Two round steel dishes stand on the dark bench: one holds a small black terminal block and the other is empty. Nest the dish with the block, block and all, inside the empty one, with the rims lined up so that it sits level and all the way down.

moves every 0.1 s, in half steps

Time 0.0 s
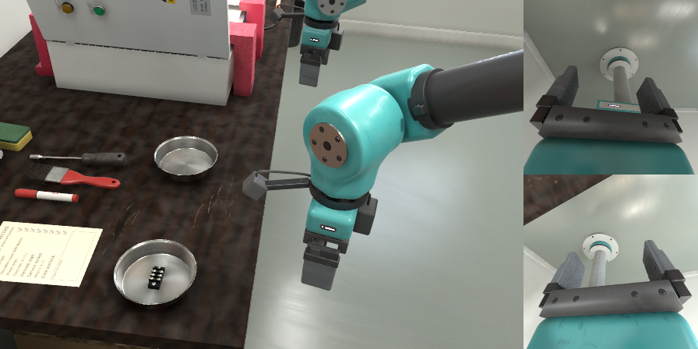C541 R539634489501600500531500595094 L531628357499600500531501595094

R500500500500500500492
R494504491500502500500
R486508477499506502486
R473514457497510503500
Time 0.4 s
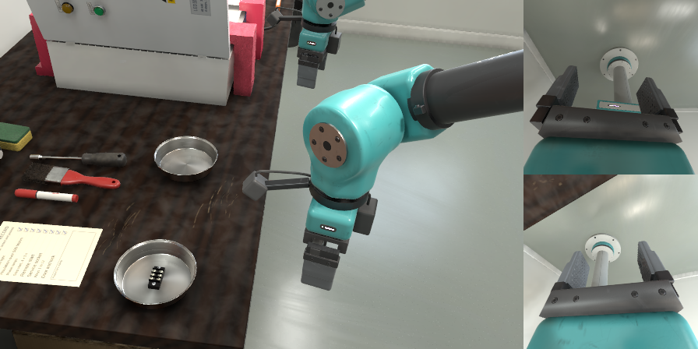C541 R537635485500600500533501594078 L531628357499600500531501595094

R460522437495514503493
R449530422493518506500
R444532412492522508492
R442534411492522508500
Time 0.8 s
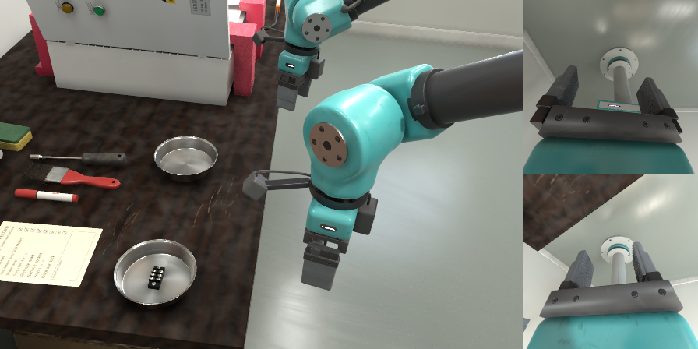C541 R526641468495600495546507588063 L531628357499600500531501595094

R442534411491522506492
R441536409491522506500
R441536409492522508492
R442536411492522508500
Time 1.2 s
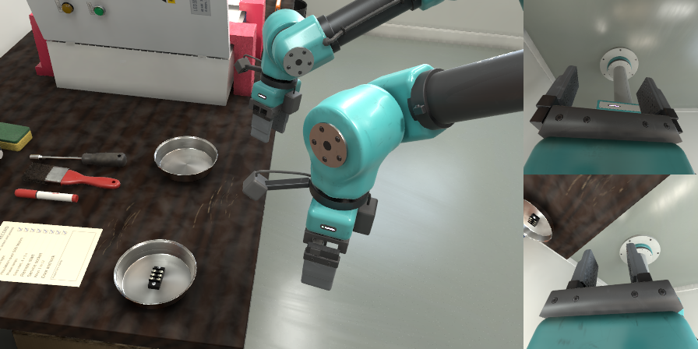C541 R513649448488599490560515579047 L531628357499600500531501595094

R442536411494522508492
R442540411493522506500
R442542411491522506495
R443544415492522508500
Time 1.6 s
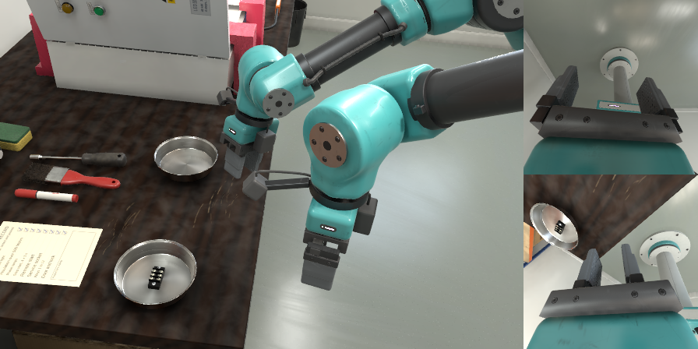C541 R500658429482598487572522566034 L531628357499600500531501595094

R443544415492522508500
R443548417492522508500
R444554419492522508500
R448556426492520508500
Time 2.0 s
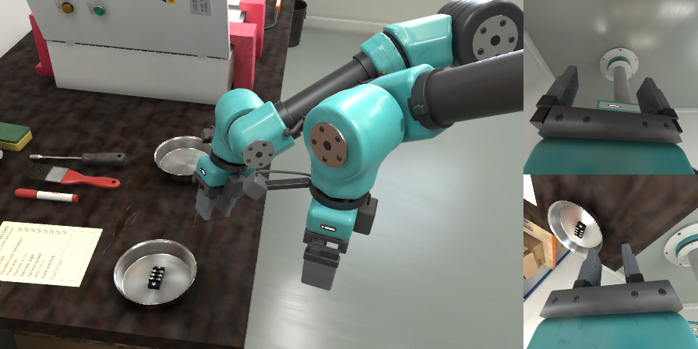C541 R488669411475596485580529552034 L531628357499600500531501595094

R452560437493520506500
R465554455495516505500
R478546475497510505500
R490526492497506503500
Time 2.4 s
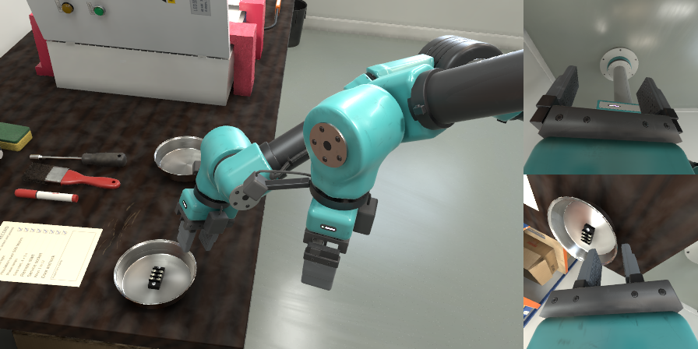C541 R481680402470594485584533543034 L531628357499600500531501595094

R497512497
hold
hold
R500502502
R500512502
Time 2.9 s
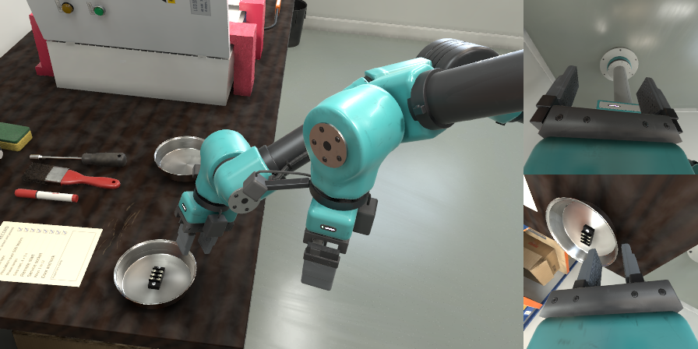C541 R481681402470594484584534542034 L531628357499600500531501595094

R500522502
R498532500
R496536499
R493532497
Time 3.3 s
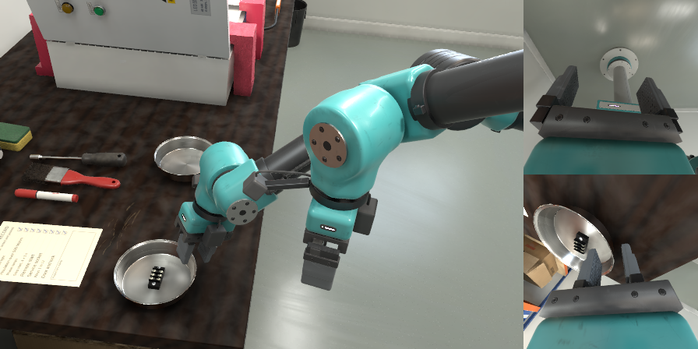C541 R481688402470594484584534542034 L531628357499600500531501595094

R493522496
R497514497
hold
hold
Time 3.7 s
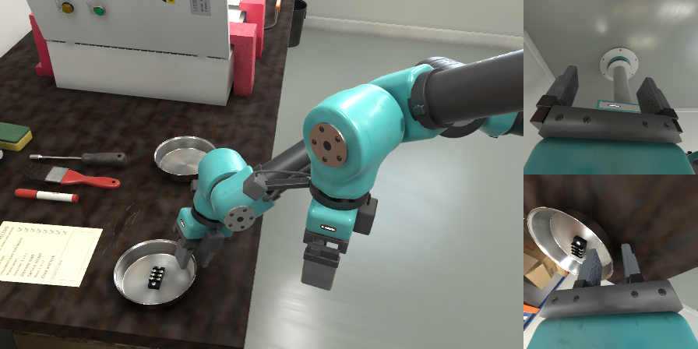C541 R480691402470594484584534542034 L531628357499600500531501595094

R500498500500500502466
hold
R500500500
hold
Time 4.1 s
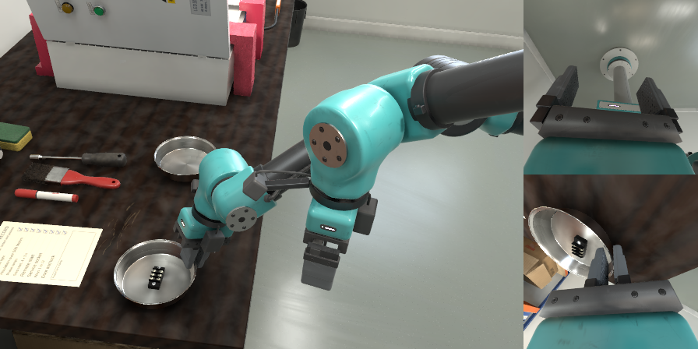C541 R480690402469594485584535542008 L531628357499600500531501595094

hold
R500500500
hold
hold
R500482502
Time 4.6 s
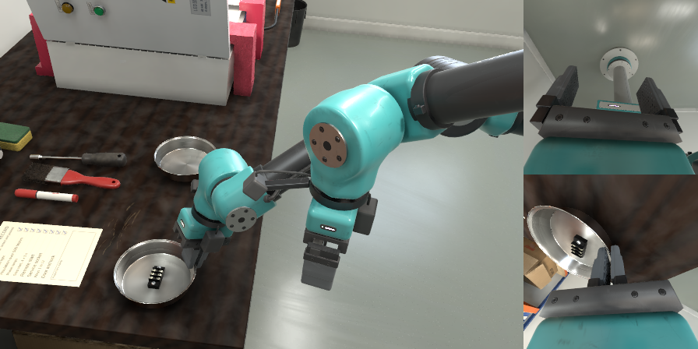C541 R480690402469594485584534542006 L531628357499600500531501595094

R499460504
R498434517
R501424529
R502438534
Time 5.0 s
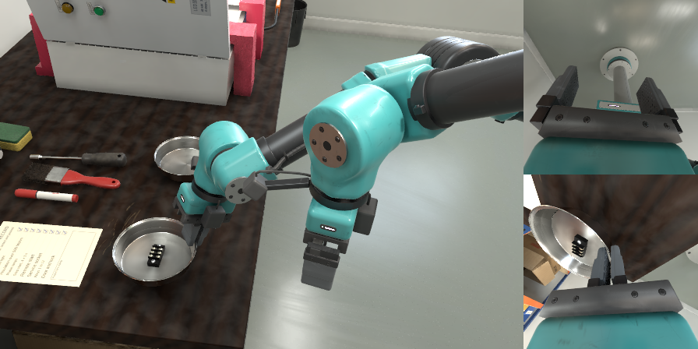C541 R480677406470594485584534542006 L531628357499600500531501595094

R502464533
R501486520
R499494506
hold
hold
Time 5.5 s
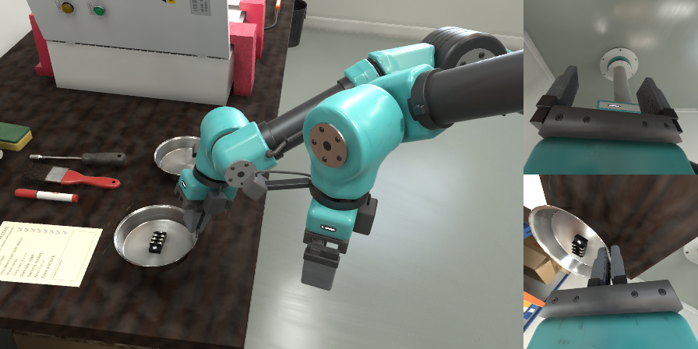C541 R481674409470594485584534542006 L531628357499600500531501595094

R499498515499504502500
R502498533499508502500
R503496555498514500500
R504498569500520500500
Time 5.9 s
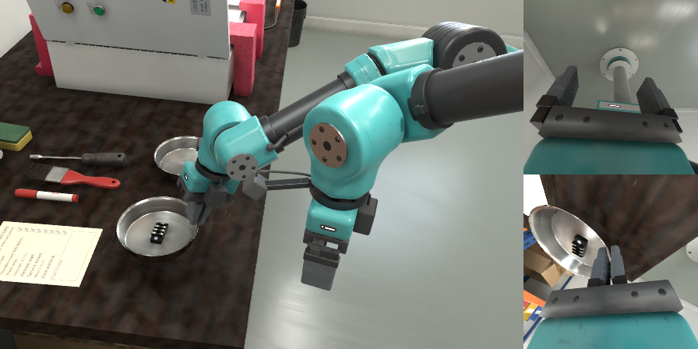C541 R481674416469594486587534537006 L531628357499600500531501595094

R506498585500524502500
R508498595499526502500
R507498599499526502500
R507500597500526500500
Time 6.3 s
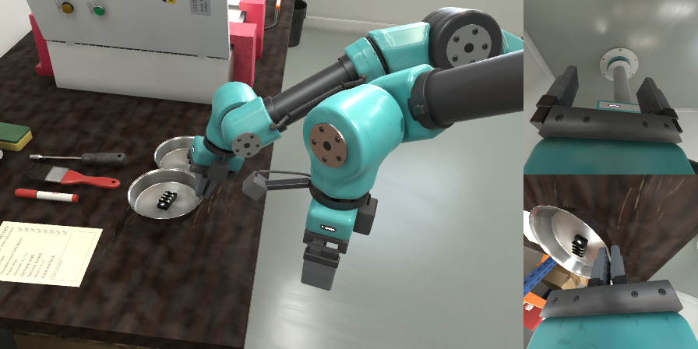C541 R482674436466594493592534519006 L531628357499600500531501595094

R507498599500528500500
R506498601500528502500
R507500599500526502500
R507500599500526502500
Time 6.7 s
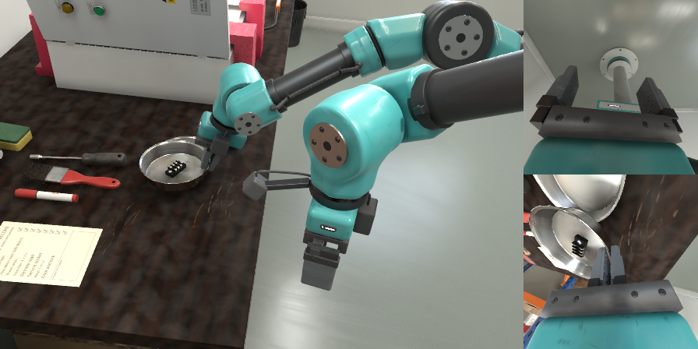C541 R484674458466594500594534500006 L531628357499600500531501595094

R505500591499526502500
R504500579499522502500
R504500559500516502500
R503500538500510502500
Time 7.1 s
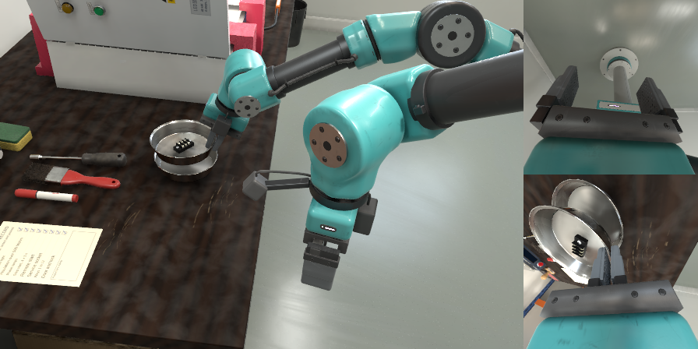C541 R485675475466594505593534484006 L531628357499600500531501595094

R500498518
hold
R500498500502500501500
hold
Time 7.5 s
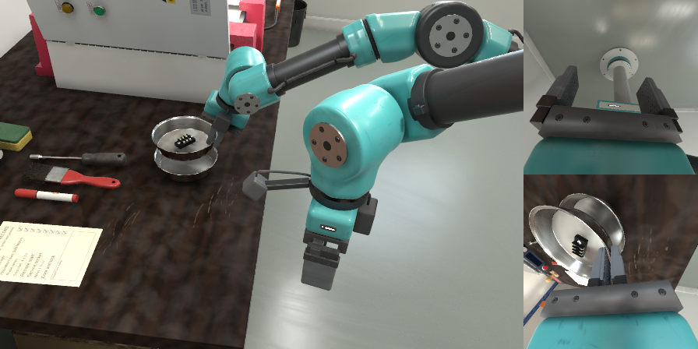C541 R485675477466594506592534482006 L531628357499600500531501595094

hold
R500510500
R500522500
R502536500
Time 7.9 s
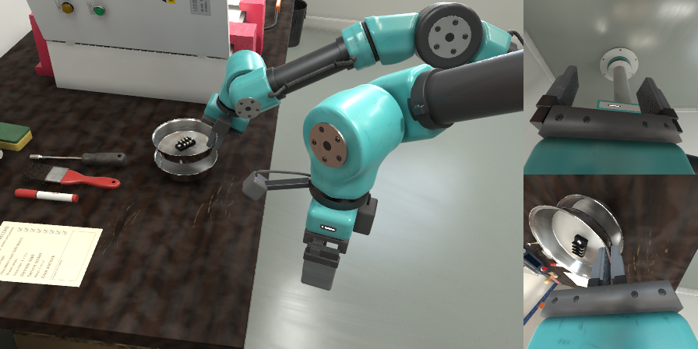C541 R486677477466594506592534483006 L531628357499600500531501595094

R502542500
R500536500
R498522500
R500516498
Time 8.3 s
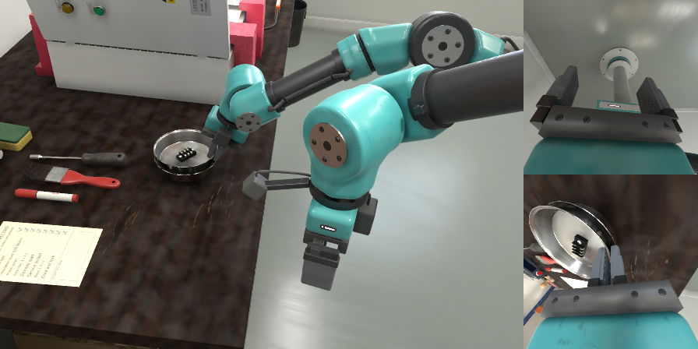C541 R486685477466594506592534483006 L531628357499600500531501595094

R500514500
R500506500
hold
hold
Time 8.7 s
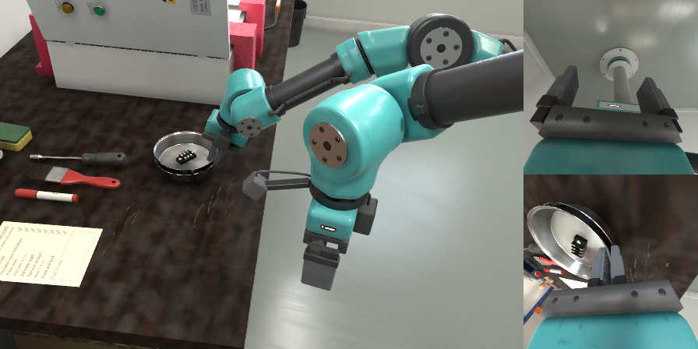C541 R486687477466594506592535483006 L531628357499600500531501595094

R500502500500502498520
hold
hold
hold
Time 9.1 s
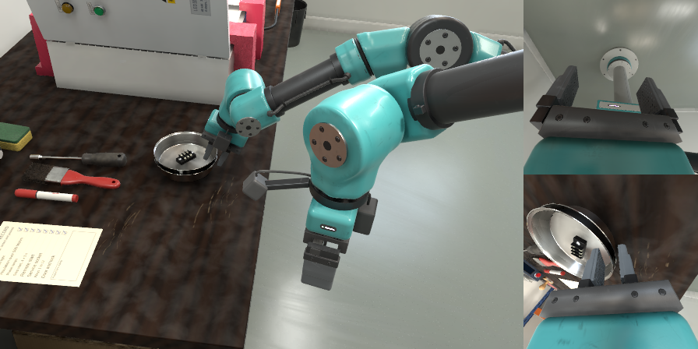C541 R486687477467594506592534482026 L531628357499600500531501595094

R500500500
hold
R502492500
R508478498
R514458497500500500534
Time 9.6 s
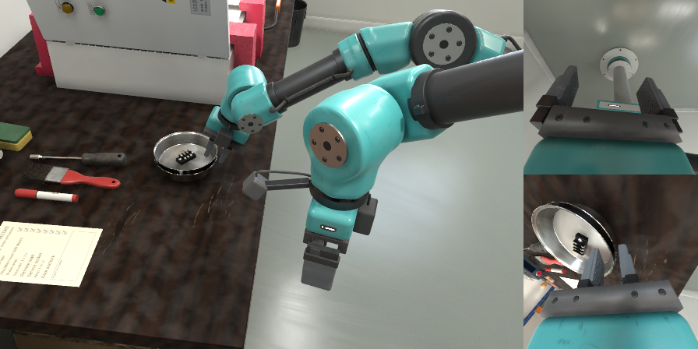C541 R487684477466594507592534482027 L531628357499600500531501595094

R519438495
R524422496500500500540
R524418496500500500540
R518430498500500500540
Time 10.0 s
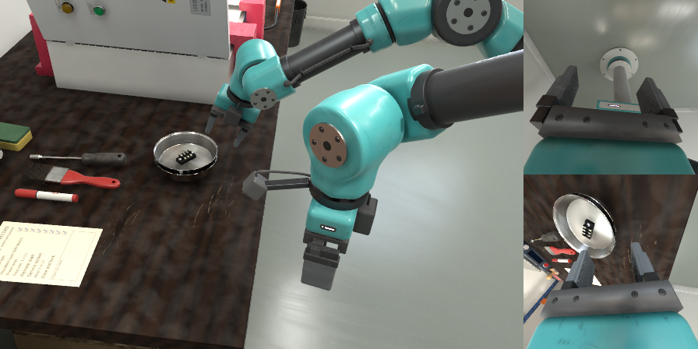C541 R491667476466594507592535482063 L531628357499600500531501595094

R512448497500500500535
R506472499
R504488499
hold
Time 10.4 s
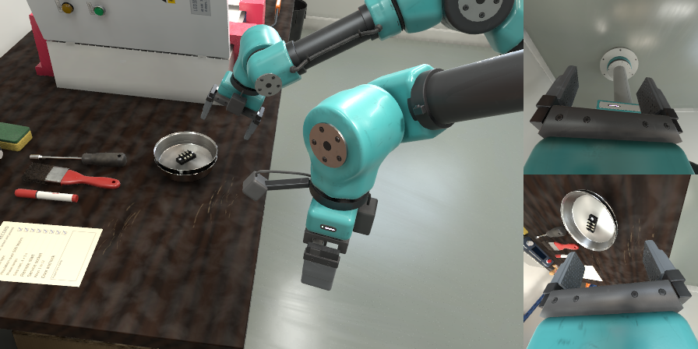C541 R493662476466594507592535482094 L531628357499600500531501595094

hold
hold
hold
hold
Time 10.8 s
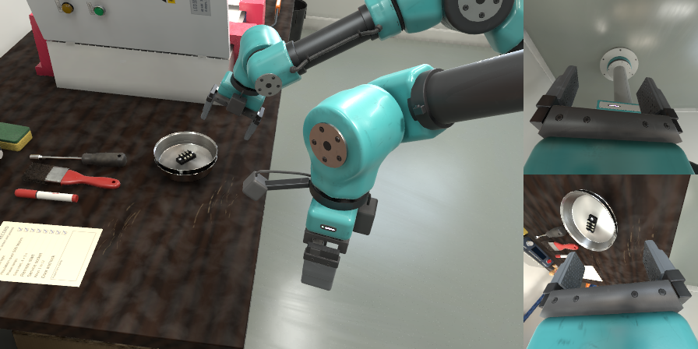C541 R493662476466594507592534482094 L531628357499600500531501595094

hold
hold
hold
hold
